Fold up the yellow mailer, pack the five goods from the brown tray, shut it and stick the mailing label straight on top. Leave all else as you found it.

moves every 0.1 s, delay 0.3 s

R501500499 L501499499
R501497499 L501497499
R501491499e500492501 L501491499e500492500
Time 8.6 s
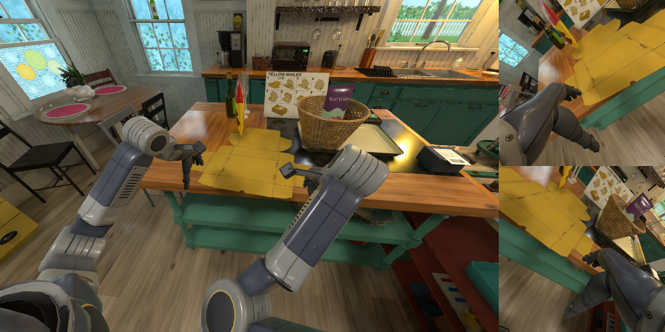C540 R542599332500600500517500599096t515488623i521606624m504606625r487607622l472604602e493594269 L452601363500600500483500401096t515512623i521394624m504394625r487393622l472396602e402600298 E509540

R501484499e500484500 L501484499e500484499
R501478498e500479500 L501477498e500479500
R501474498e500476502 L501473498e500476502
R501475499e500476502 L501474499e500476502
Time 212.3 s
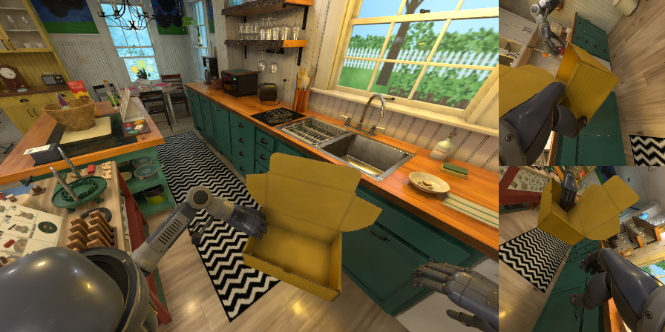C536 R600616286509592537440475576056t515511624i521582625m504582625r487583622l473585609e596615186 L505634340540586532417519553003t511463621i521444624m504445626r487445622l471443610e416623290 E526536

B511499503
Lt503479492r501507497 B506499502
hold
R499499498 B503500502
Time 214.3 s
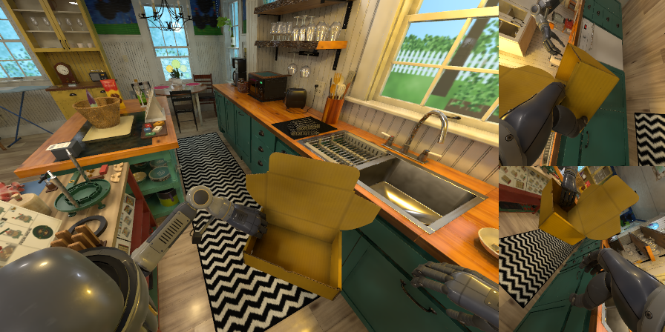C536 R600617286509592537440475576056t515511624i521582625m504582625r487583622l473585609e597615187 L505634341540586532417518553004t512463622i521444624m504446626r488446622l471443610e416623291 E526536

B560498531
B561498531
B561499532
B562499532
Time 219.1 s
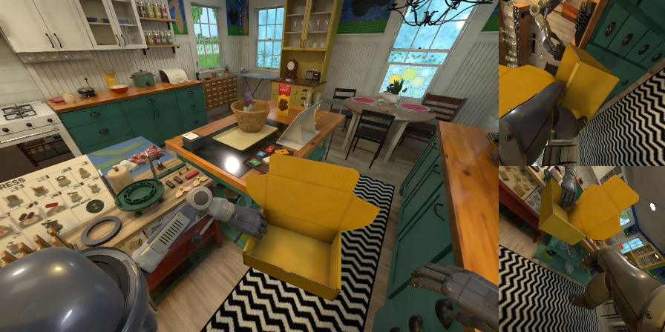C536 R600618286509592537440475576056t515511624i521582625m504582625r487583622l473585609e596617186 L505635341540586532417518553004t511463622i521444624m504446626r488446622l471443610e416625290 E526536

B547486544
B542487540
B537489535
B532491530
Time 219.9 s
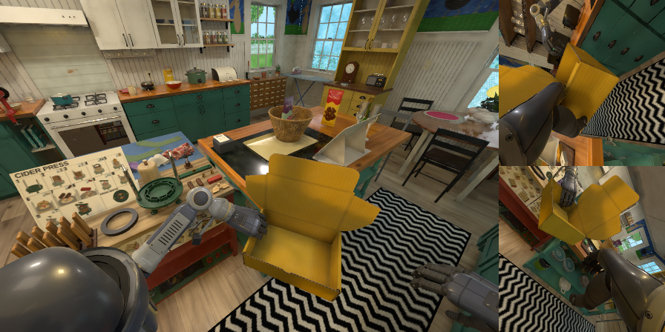C536 R600618286509592537440475576056t515511624i521582625m504582625r487583622l473585609e595617186 L505635340540586532417518553004t511463622i521444624m504446626r488446622l471443610e416625289 E526536

B502497504
Lt501478490r501507496l501500500 B503493509
B508486518
B513479527
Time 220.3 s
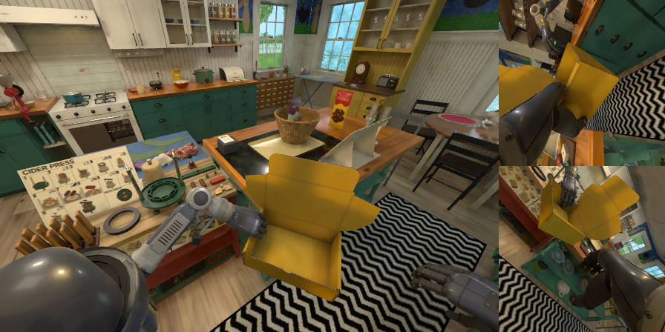C536 R600617286509592537440475576056t515511624i521582625m504582625r487583622l473585609e596617186 L505635340540586532417519553004t511463622i521444624m504446626r488446622l471443610e416625289 E526536

B517473536
B522467545
B526461553
B529456560
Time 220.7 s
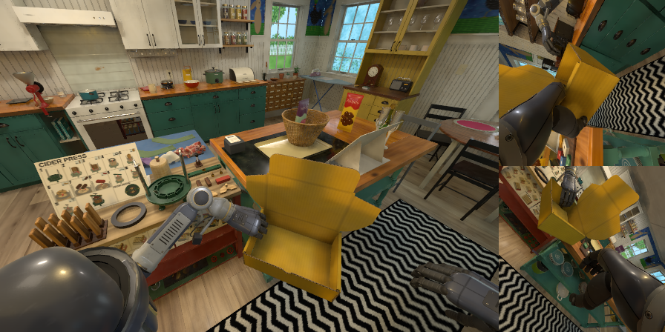C536 R601617286509592537440475576056t515511624i521582625m504582625r487583622l473585609e595617185 L505635341540586532417519553003t511463621i521444624m504445626r488445621l472443610e417625291 E526536

B531453565
Lr501506497l499500500 B534450570
B536447574
B538444577
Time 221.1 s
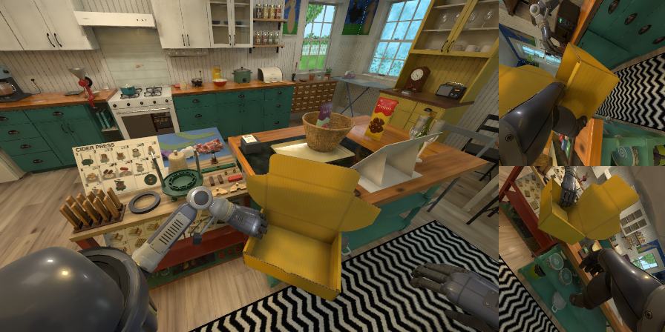C536 R600617286509592537440475576056t515511624i521582625m504582625r487583622l473585609e592617184 L505635341540586532417519553003t511463621i521444624m504445626r488445621l472443610e416625292 E526536

B538444578
B539444578
B538444577
B537446576
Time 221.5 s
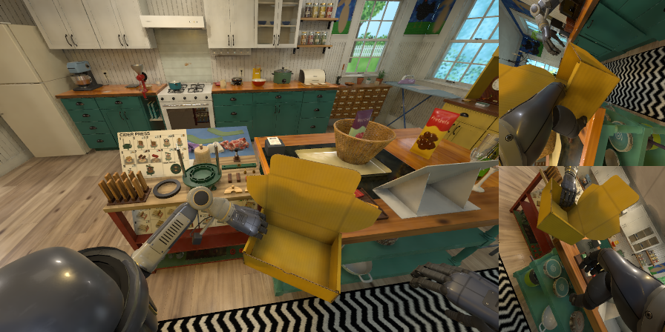C536 R600617287509592537440475576056t515511624i521582625m504582625r487583622l473585609e596617187 L505635341540586532417518553003t511463621i521444624m504445626r488445621l471442610e416625290 E526536

B535448572
B533451567
B530455562
B527460556
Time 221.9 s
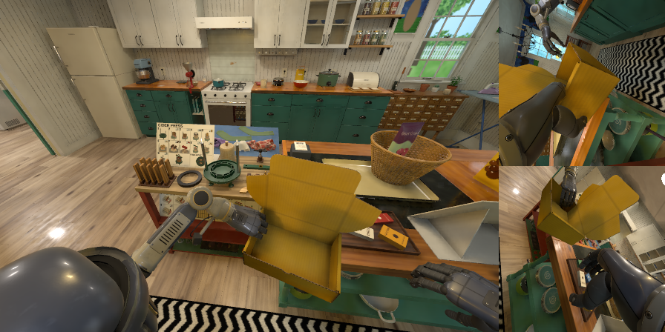C536 R600618286509592537440475576056t515511624i521582625m504582625r487583622l473585609e596617187 L505635341540586532417518553003t511463621i521444624m504445626r488445621l471442610e416625290 E526536

B523465549
B519470541
B514476532
Ll501502500 B510483522
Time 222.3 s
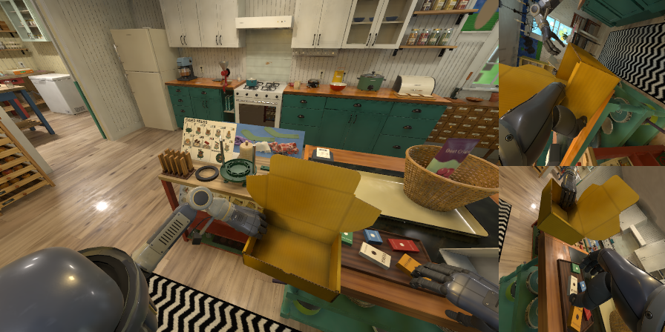C536 R600618286509592537440475576056t515511624i521582625m504582625r487583622l473585609e595617187 L504635341539586532417518553003t511463621i521444624m504445626r488445621l471442610e415625290 E526536

B506490513
hold
hold
hold
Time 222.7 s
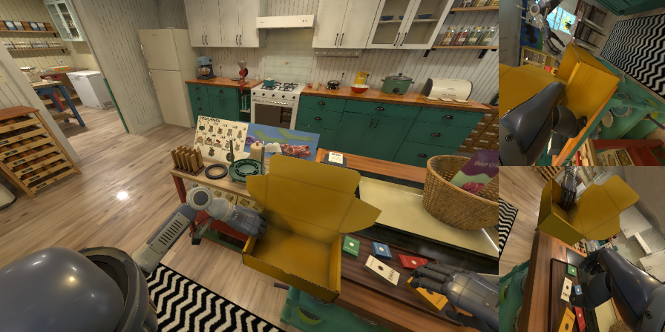C536 R600618286509592537440475576056t515511624i521582625m504582625r487583622l473585609e595617186 L504635340539586532417518553003t511463621i521444624m504445626r488445621l472443610e415625290 E526536

hold
hold
hold
E489504
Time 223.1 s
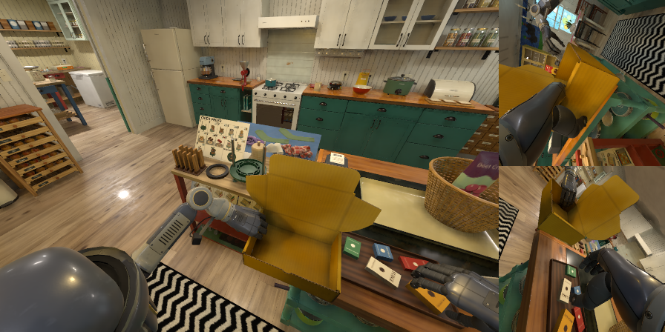C536 R600617286509592537440475576056t515511624i521582625m504582625r487583622l473585609e596617186 L505635340540586532417519553003t511463621i521444624m504445626r488445621l472443610e417625290 E526536

E462514
E428527
E399538
E383544
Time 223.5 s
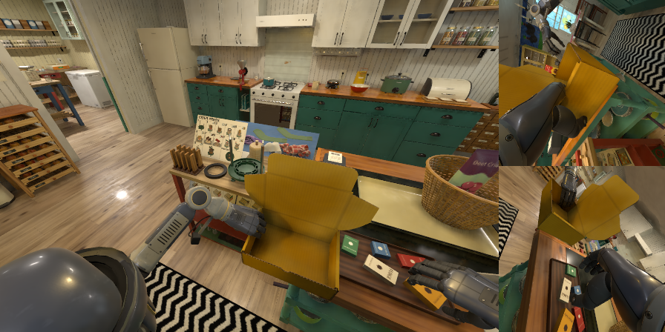C537 R597617292507592538436475573056t515511624i521582625m504582625r487583622l473585609e598617192 L499634341538586534414518548003t511463621i521444624m504445626r488445621l472443610e413624286 E523537

E385543
E404535
E437523
hold
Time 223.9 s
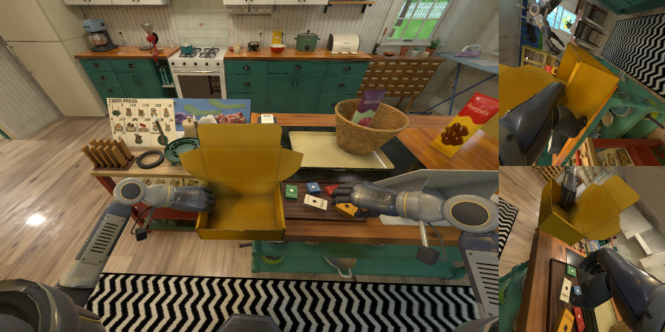C546 R564614327492592538412475541056t515511624i521582625m504582625r487583622l473585609e605614236 L455631334521586546402518511003t511463621i521444624m504445626r488445621l472443610e398621250 E499545

Li499512495l499502500
hold
hold
hold
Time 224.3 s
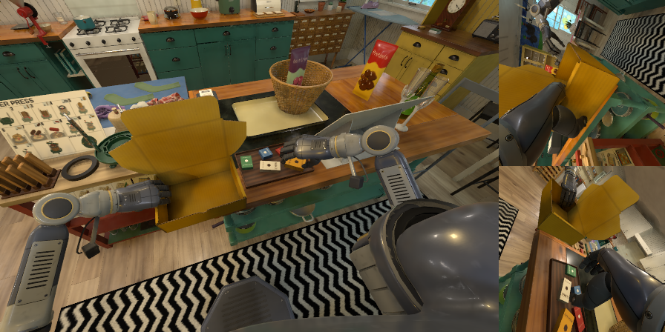C551 R535612344482592534404475516056t515511624i521582625m504582625r487583622l473585609e599612267 L428629320508586550403518483003t511463621i521444624m504445626r488445621l472443610e396619223 E483551

hold
Lr500505497l501500500
Rt500498501i500502501m500501501
Rt500492501i501509501m501506501r500491498l500496501
Rt500484500i502517500m502514501r501471484l502478497
Rt500480498i502518499m502520500r502459460l506456477 Ll500502499
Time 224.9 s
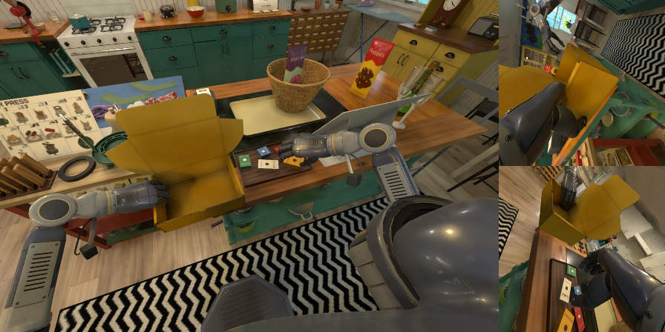C551 R534612344481592534404475515056t515511624i521582625m504582625r487583622l473585609e599612267 L427629319508586550403518483003t511463621i521444624m504445626r488445621l471443610e396619222 E483551

Rt500484498m502518499r502469453l506460459
Ri501507499r501487461l503478456
hold
Rr501500493
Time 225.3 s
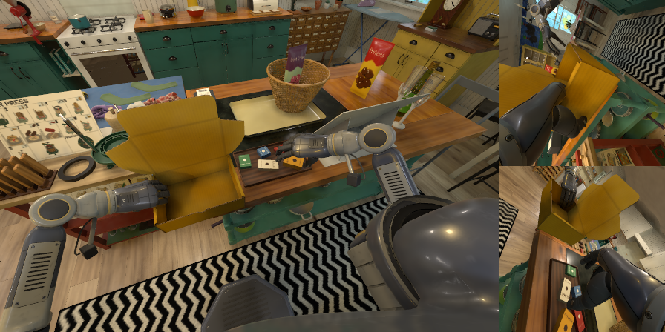C551 R534612344482592534404475515085t515497625i523599626m505595626r488553605l476560605e599612267 L427629319508586550403518483003t511463621i521444624m504445626r487445621l471443610e396619222 E483551

Rl500501497
Ri500502499
R496503502499503500500t500509501i500496500m500494500l500500499 L498503505500499500500
R488507509497510501500i500496500 L494509519499496499500
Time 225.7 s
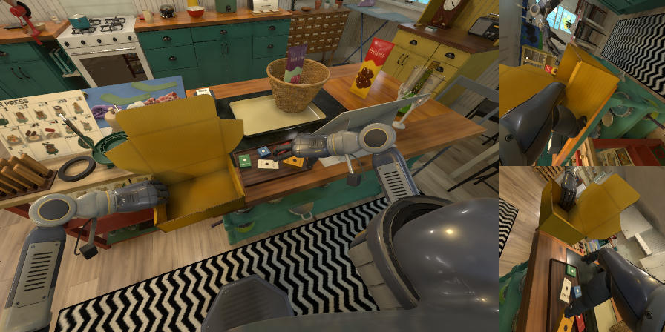C551 R534612344481592534404475515096t515488623i524604625m506606625r490540566l478539561e599612267 L427629319508586550403518483003t511463621i521444624m504445626r487445621l471444610e396619222 E483551

R481510515495516501500t500507501i500498500m500494500 L491514529498494499500
R479512518495517501500m500495500 L490515533497493499500
R480512518496517501500i500504498m500497500 L490515532497493499500r501504498l501502500
R480511516495518502500 L491515530498494499500e492491523
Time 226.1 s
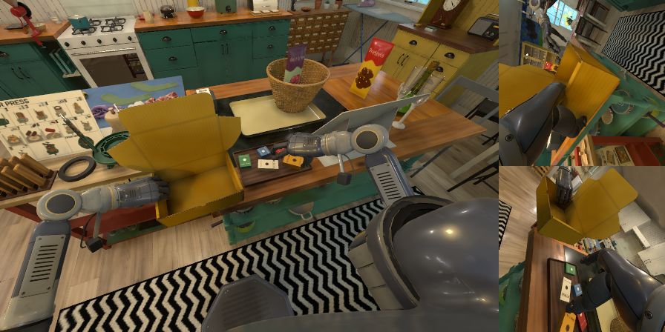C551 R530614348485594532408475530087t515496624i523596627m506600625r490540566l478539560e597612271 L425633327505587549404519478003t511463621i521444624m504445626r487445621l471444610e395618228 E483551

R480510516495518502500t500505501i500506499m500498501r500500499l501500499 L492515526499494500500
R481511516496517501500t499500500i501507498m500499500r499500500l501500500 L494518520499495500500
R480512517496517501500t500499500i501503498r499500500 L496520512
R480512517495518501500i500499499m500501500 L498522505
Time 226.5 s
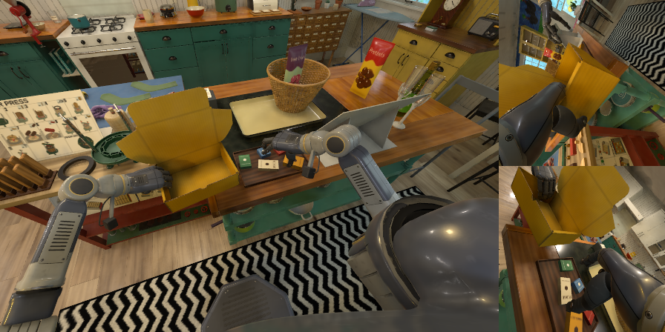C552 R522619355490596527418477552085t515497624i523595627m506597625r490540566l478539560e594614276 L422639339502589545407518469003t511463621i521444624m504445626r488445621l471444610e393616236 E483551

R480511517495518501500t501500500i500499500m500501500 L500521501
R481511517496517502500t500499500i500498500r501500500 L501518499
R481511517496517502500t500500499e480496526 L500514498
R481511517495517501500t500499500 L500510498
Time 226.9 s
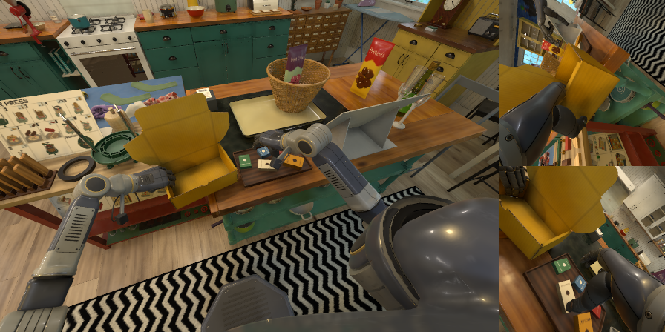C552 R512624364496598521438481576086t515497625i523599625m506597625r489540566l479539560e585616289 L420649344501590544408518466003t511463621i521444624m504445626r488445621l471444610e395617240 E483551

R480511517495517501500 L500507499
R480511517496517501500 L500504499
R481511517496517501500t500501500
R481511517495518502500
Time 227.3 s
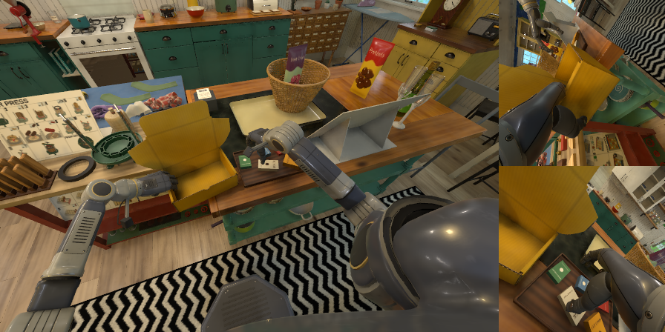C552 R504629372498599513460487591086t515496624i524597625m506597625r490540566l479539560e575614300 L420654344501590545408518466003t511463621i521444624m504445626r488445621l471444610e397619239 E483551

R484509513496514501500 Lr500503499l500501499
R493504506499507500500
hold
R501500498
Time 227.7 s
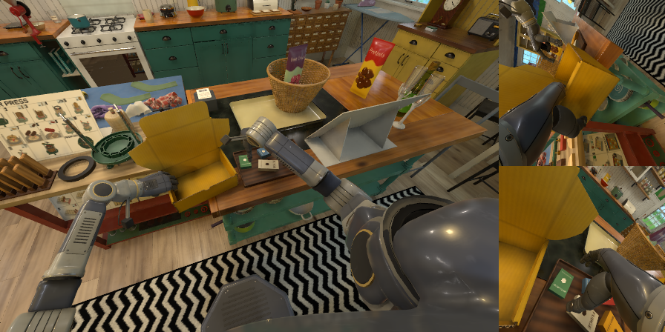C552 R496634379499600506484494598085t515497624i524597625m506597625r490540566l479539560e564612309 L420654344501590545408518466003t511463621i521444624m504445626r488445621l471444610e397619239 E483551

R501501498
hold
hold
R500502500 L501501500
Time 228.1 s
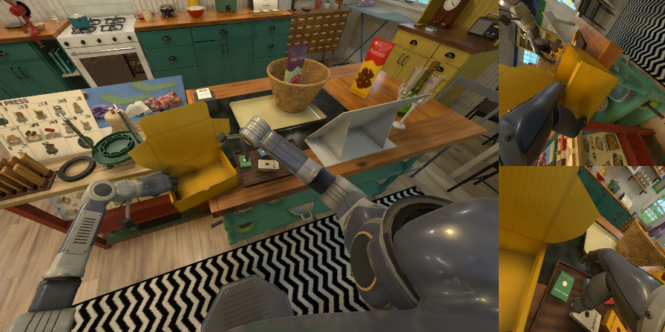C552 R495634380499600507486493599085t515497624i524597625m506597625r490540566l479539560e563612309 L420654344501589545408518466003t511463621i521444624m504445626r487445621l471444610e397619239 E483551

hold
R501501499
hold
hold
R501514499
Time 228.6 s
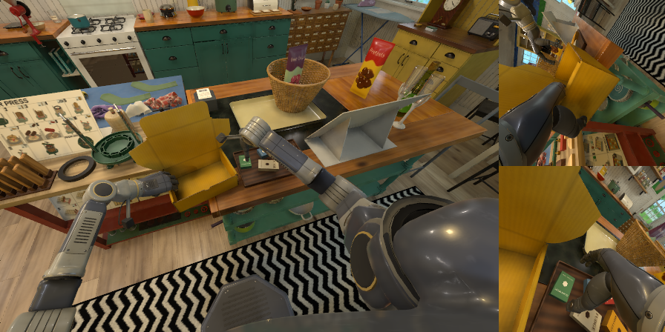C552 R495634380499600507486493599085t515497624i524597625m506597625r490540566l479539560e563612309 L421654344501589545408518466003t511463621i521444624m504445626r487445621l471443610e397619239 E483551

R501528499e502506493
R502532500
R502529500500500501500
R501524500
R501519500
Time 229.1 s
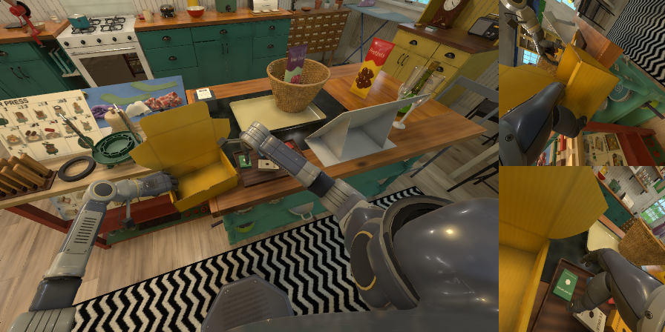C552 R495641380499600507485493599085t515497624i524597625m506597625r490540566l479539560e563614307 L421654344501589545408518466003t511463621i521444624m504445626r487445621l471444610e397619239 E483551

R500516500
R500515500
R500509499
R501503499
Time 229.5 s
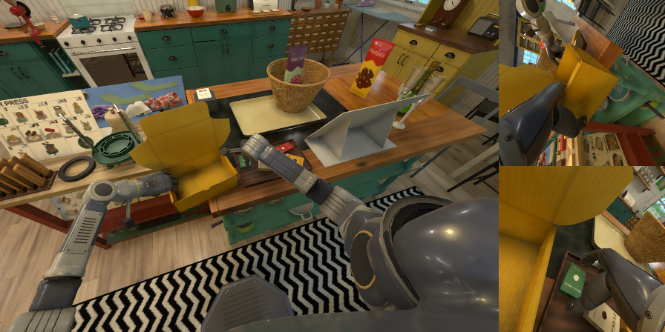C552 R496651380498600507485493599085t515497624i524597625m506597625r490540566l479539560e563617303 L421654344501589545408518466003t511463621i521444624m504445626r487445621l471444610e397619239 E483551

hold
hold
Rt500505500i500495500m500495500
Li499513494l502502500
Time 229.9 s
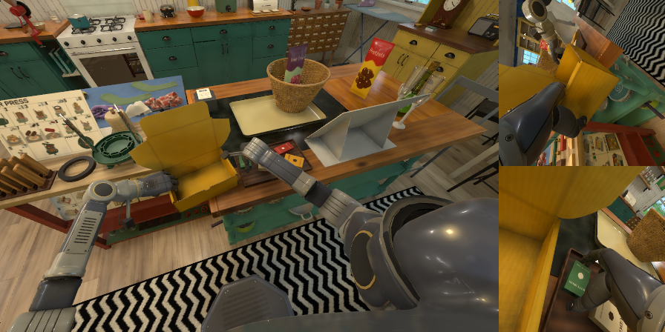C552 R496655380499600506486493599085t515497624i524597625m506597625r490540566l479539560e562618302 L421654344501589545408518466003t511463621i521444624m504445626r487445621l471444610e397619239 E483551

Rm500495500
Rt500506500i500496500m500495500
Rt500506500i500495500m500495500 L500500500
Rt500506500m500495500
Rt500506500i500495500m500495500 Li501512495l500502499
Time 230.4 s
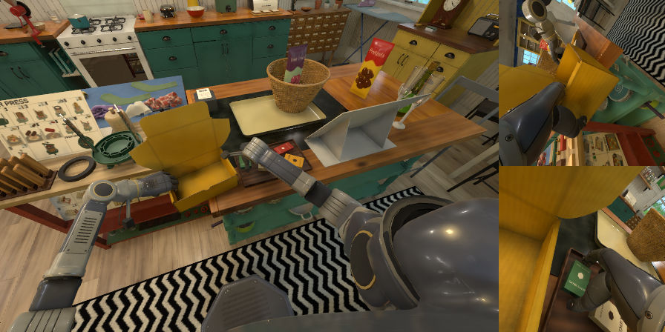C551 R496655380499600506486494599078t515500624i524592625m506592625r490540566l479539560e562618303 L421654344501589545408518466003t511463621i519444624m504445626r487445621l472444610e397619239 E483551

Rt500506500i500495500m500495500
Rt500502500i500495500m500499500
Rt500506501i500499500m500499500l500500499 Li499513494
Rt500514500i500497500m500496499r500500497l500500498
Rt500521500i499493500m500492499l501500497
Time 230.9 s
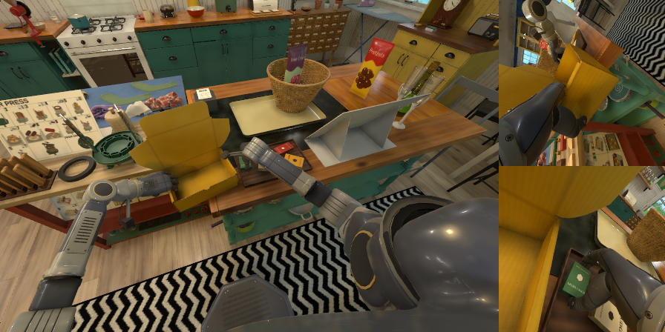C552 R496655380499600506486493599068t515503624i524586625m506586625r490540566l479539560e562618303 L420654344501589545408518466003t511463621i521444624m504445626r487445621l471444610e397619239 E483551

Rt501521499
Ri499491500m500491499r500500497l501501497
R501492499
R501476498r499500497l500500497e503491510
R501463497r499500497l500500498e504487515
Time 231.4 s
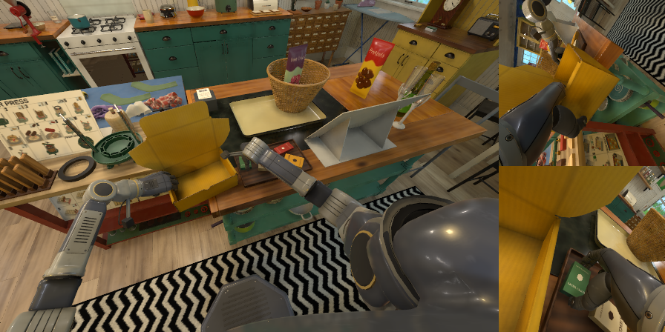C551 R496655380499600506486494599065t515506624i523586625m506586625r491540563l480539557e562618303 L420654345501589545408518466003t511463621i519444624m504445626r487445621l471444610e397619240 E483551

R501459496e502486516
R496463494500499500500r500501497l500501498e498486515
R488470490500497500500e494487514
R476481484500495500500e489490513
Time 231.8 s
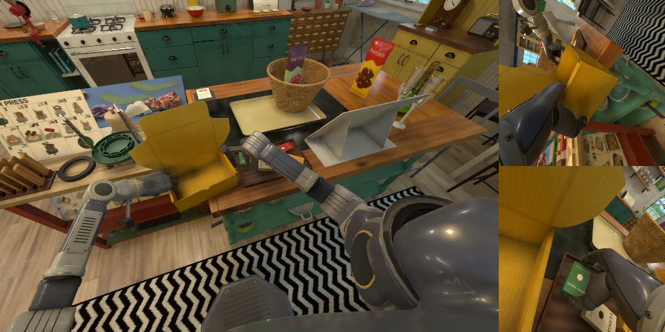C552 R496645380499600507486493599065t515506624i523586625m506586625r490540560l479539554e564615305 L420654344501590545408518466003t511463621i519444624m504445626r487445621l471444610e397619239 E483551

R463491478500493500500r500501499l500501499e482493512
R456497475500491500500e477494511
R454499473500490500500e475493510
R454500473500490500500r500501499l500501499e473493510
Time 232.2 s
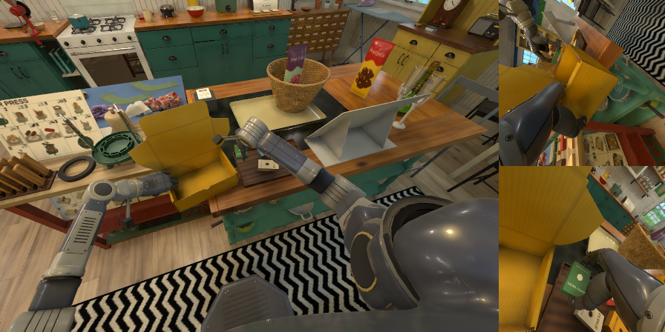C552 R490632376498600507481493598065t515506624i523586626m506586625r490541558l479540552e561611311 L420654344500590545408518466003t511463621i519444624m504445626r487445621l471444610e397619239 E483551

R454500473500491500500e471492509
R454500473500491500500e470491508
R454499473500490501500e469490506 Lt501479491r500502499l500502500
R460504476500491501500e473494503
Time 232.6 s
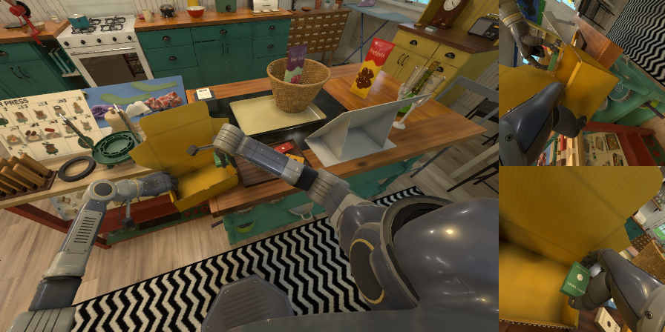C552 R469631365498600506467493594065t515506624i523586626m506586625r490542557l478541551e551609315 L420654344501589545408518466003t511463621i519444624m504445626r487445621l471444610e397619239 E483551

R471513482500494501500e480498499
R483523490500497501500 Ll500501500
R494532496
R501537498500499500500
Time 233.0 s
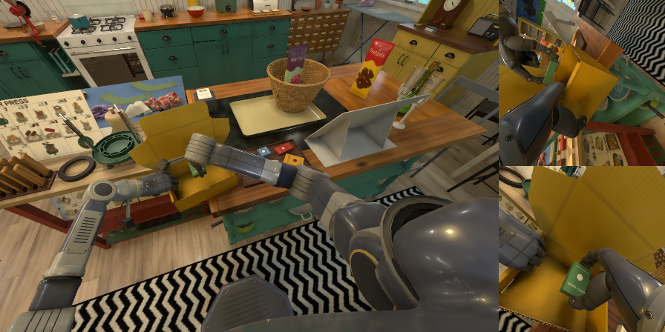C552 R447632353497600506453493588065t515506624i523586626m506586625r490542556l478542551e537606317 L421654344501590545408518466003t511463621i519444624m504445626r487445621l471444610e397619239 E483551

R502538499
R501532500
R501523499e502504497
R501514499
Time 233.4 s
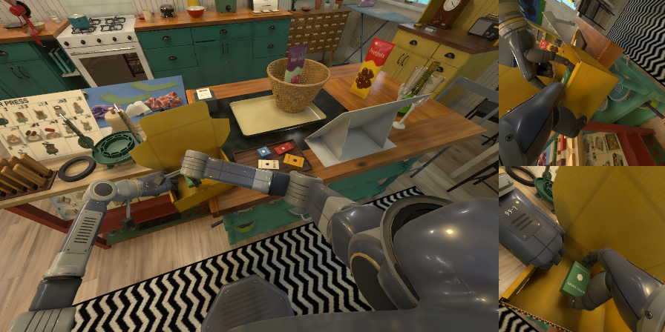C552 R444647351497600505451494587065t515506624i523586626m506586625r490542556l478542551e537611312 L420654344501589545408518466003t511463621i519444624m504445626r487445621l470444610e397619239 E483551

hold
L501500499
hold
hold
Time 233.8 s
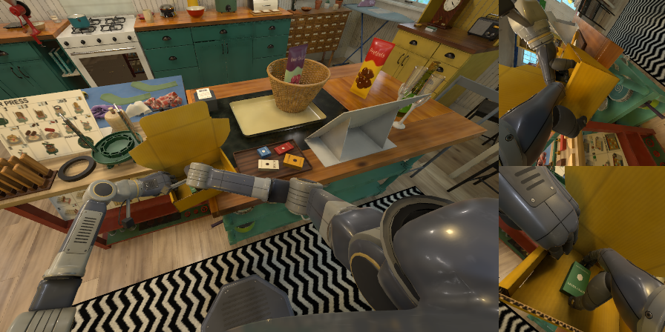C552 R444655351497600505451494587065t515506624i523586626m506586625r490542556l478542551e537613311 L420654344501589545408518466003t511463621i519444624m504445626r487445621l470444610e397619239 E483551

Rt501510500i500495500m500495500
R501501499t500501500i500500501m500499500
Rt500498500i500502500m500501500 Lt500479491r501501500l501501499
Rt500497500i500503500m500503500
Rt500496500i500504500m500504500
Rt500492500i500507500m500509500r500499502l500499501
Rt500492500m500507500r500497503l500500503 Lr500502499l501503499
Rt500493500r500499506l500499504
Rr500499504l501498506
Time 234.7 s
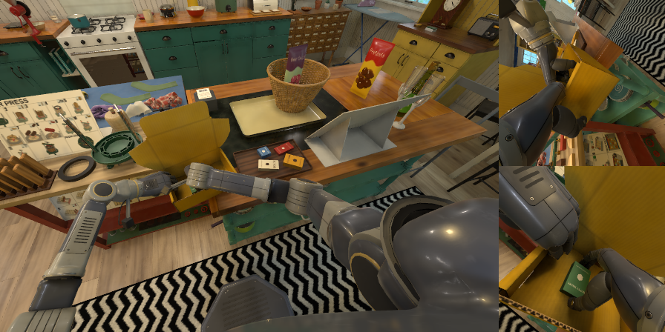C552 R444655351497600505451494587073t515503624i524591626m506590626r490542556l478542551e537613311 L420654344501589545408518466003t511463621i519444624m504445626r488444622l471443610e397619239 E483551

Ri500501500r500500503
Rr500500502l500499502
Rr500500502l500500502
R501490500t500500499r500500502
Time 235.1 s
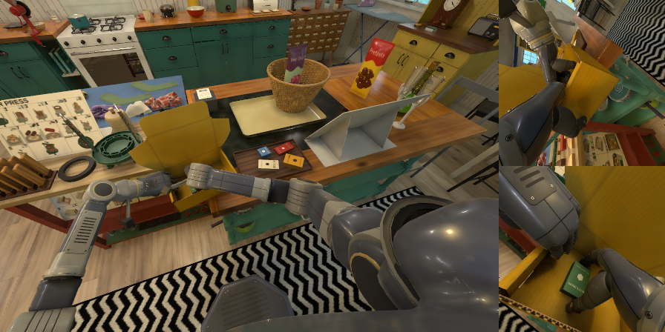C552 R444655351497600505451494587086t515495625i524595626m506596626r490540562l479540557e537613311 L421654344501589545408518466003t510463621i519444624m504445626r487444621l471444610e397619239 E483551

R502470500t500501500r500500502
R502457500t500502500r500500502
R502455499t500502501e496482515
R505461501501498500500t500502500e500483514
